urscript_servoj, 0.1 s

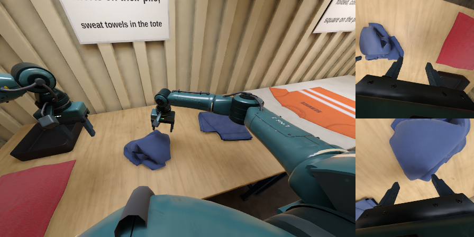R joints 76 18 -88 71 76 -76 72, 558 -56 935, 11 9 -99, 30 95 12, 84. L joints 102 50 -98 101 -83 90 -131, 468 241 1079, 0 1 -100, 0 100 1, 59. Torso joints 471. Base. Head -15 42. Camera 110 -21 1406, 72 -19 -67, -26 -97 0
servoj([1.3325, 0.3086, -1.5319, 1.2402, 1.3325, -1.3281, 1.2511]) # right
rq_move(61) # right
servoj([1.7784, 0.8808, -1.7158, 1.7580, -1.4409, 1.5673, -2.2794]) # left
rq_move(117) # left
set_torso([0.471])
set_base([0.000, 0.000, 0.0000])
set_head([-0.2615, 0.7327])

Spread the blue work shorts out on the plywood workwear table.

servoj([1.3178, 0.2996, -1.5188, 1.2428, 1.2850, -1.2920, 1.4074]) # right
rq_move(68) # right
set_head([-0.2614, 0.7344])
